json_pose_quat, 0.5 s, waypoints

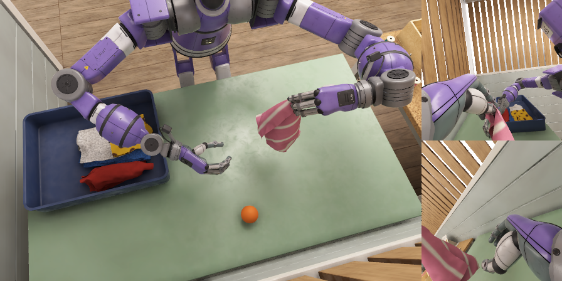R 493 -63 201, -18 95 -24, 98 18 0, 38, tips 15 20 124, 21 73 125, 4 74 125, -13 73 122. L 469 125 409, -40 -56 -72, -26 83 -50, 0, tips 15 -46 125, 22 -55 127, 3 -47 126, -13 -47 122. Base. Camera 766 -178 1040, -36 10 -93, 24 97 1
{"right": {"position": [0.493, -0.063, 0.201], "rotation": [0.474, -0.504, -0.605, -0.394], "gripper": 0.038, "thumb": [0.015, 0.020, 0.124], "index": [0.021, 0.073, 0.125], "middle": [0.004, 0.074, 0.125], "ring": [-0.013, 0.073, 0.122]}, "left": {"position": [0.469, 0.125, 0.409], "rotation": [0.237, 0.069, -0.926, 0.287], "gripper": 0.000, "thumb": [0.015, -0.046, 0.125], "index": [0.022, -0.055, 0.127], "middle": [0.003, -0.047, 0.126], "ring": [-0.013, -0.047, 0.122]}, "base": [0.000, 0.000, 0.000]}

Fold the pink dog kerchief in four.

{"right": {"position": [0.503, -0.035, 0.198], "rotation": [0.532, -0.415, -0.659, -0.333], "middle": [0.004, 0.073, 0.125]}, "left": {"thumb": [0.018, -0.073, 0.113], "index": [0.019, -0.038, 0.120], "middle": [0.005, -0.040, 0.121]}}
